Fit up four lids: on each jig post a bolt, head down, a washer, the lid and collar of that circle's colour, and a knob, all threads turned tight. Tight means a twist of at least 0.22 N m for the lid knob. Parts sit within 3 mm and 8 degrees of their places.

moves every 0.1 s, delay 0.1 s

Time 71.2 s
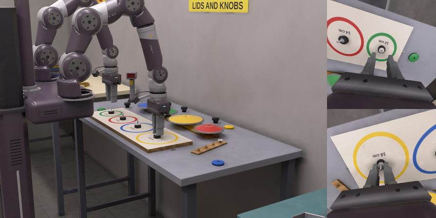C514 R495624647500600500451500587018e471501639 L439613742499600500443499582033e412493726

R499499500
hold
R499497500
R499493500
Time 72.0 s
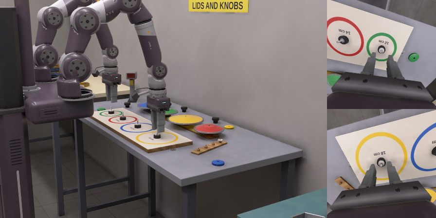C514 R495619647500600500451500587033e468498638 L439613742499600500443499582033e412493726

R529485495
R540491493
R547495492
R549498492500500500500
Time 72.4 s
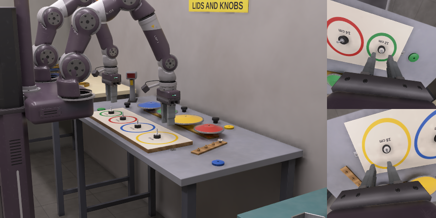C514 R507613645500600500451500587033e470497635 L439613742499600500443499582033e412493726

R549499492
R550499492
R550500492
R550501492
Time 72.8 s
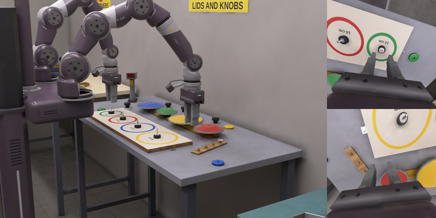C514 R529613642499600500451500587033e482505633 L439613742499600500443499582033e412493726

R547505492
R541512493
R530516496500499498500
R516514498
